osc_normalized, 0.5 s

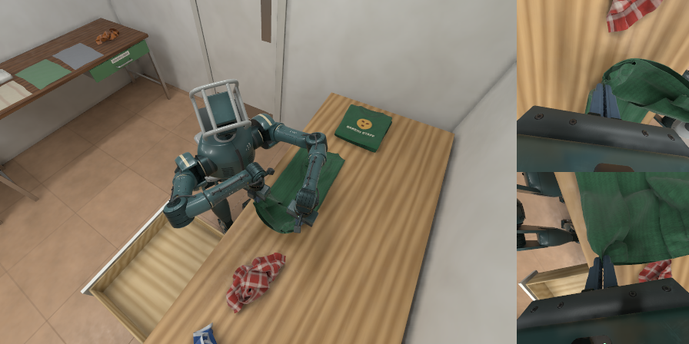R 321 -35 976, 0 0 -100, 93 36 0, 4. L 518 39 978, 0 -1 -100, -94 -35 0, 2. Base. Camera 748 -298 1902, -48 31 -82, 59 81 -4

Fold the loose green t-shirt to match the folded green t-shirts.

[-0.071, 0.155, 0.205, 0.000, 0.000, 0.000, 0.97, -0.031, 0.171, 0.200, -0.002, -0.003, -0.001, 0.96, 0.000, 0.000, 0.000]
